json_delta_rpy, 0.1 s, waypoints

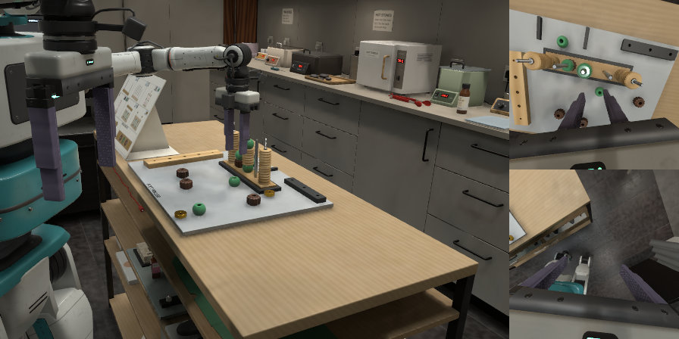R 318 -195 274, 0 0 -100, 0 -100 0, 128. L 381 499 120, 0 0 -100, 84 -54 0, 44. Base. Camera 655 -749 493, -16 93 -32, 98 18 3

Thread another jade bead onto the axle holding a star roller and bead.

{"right": {"position": {"x": -0.2, "y": -0.6, "z": 0.1}}, "left": {"position": {"x": 2.6, "y": -26.2, "z": -30.1}, "rotation": {"roll": -0.3, "pitch": 0.0, "yaw": -8.7}}, "base": {"forward": -0.1, "left": 0.0, "turn_left": 0.0}}
